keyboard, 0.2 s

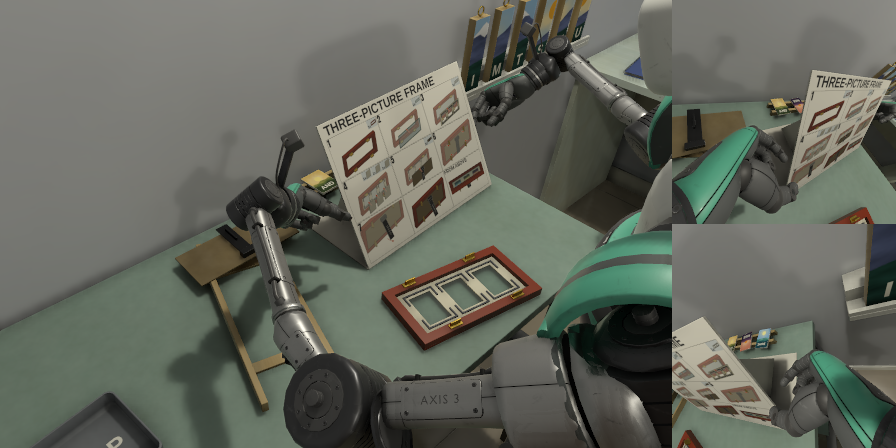R 325 621 1087, -49 43 -76, -60 48 65, 19, tips 15 23 124, 15 70 126, 6 44 75, -10 40 67, -21 39 60. L 6 610 757, 81 54 22, 44 -31 -85, 18, tips 15 -24 124, 16 -70 125, 6 -44 74, -10 -40 66, -21 -39 60. Base. Camera 743, 0 64 76, 100 0 0

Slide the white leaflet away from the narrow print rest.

R> x1 L> a7 f6 w12 k4 q9 l6
